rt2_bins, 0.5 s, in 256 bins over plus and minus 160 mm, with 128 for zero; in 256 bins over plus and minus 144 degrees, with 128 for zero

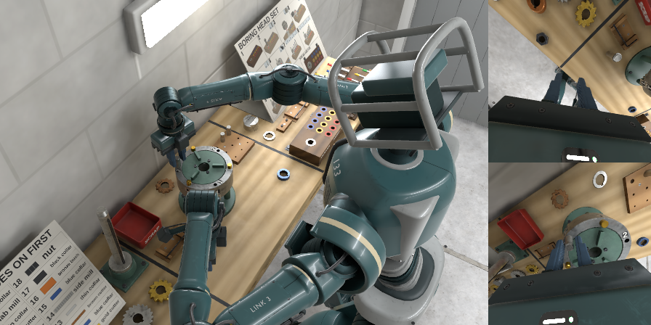R 568 47 177, 0 -1 -100, -24 -97 1, 22. L 313 270 199, 0 0 -100, 52 -85 0, 30. Base. Camera -70 725 1219, 35 -55 -76, -85 -53 0

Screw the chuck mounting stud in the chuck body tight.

0 128 128 128 129 128 168 254 128 128 128 128 128 128 186 128 128 128
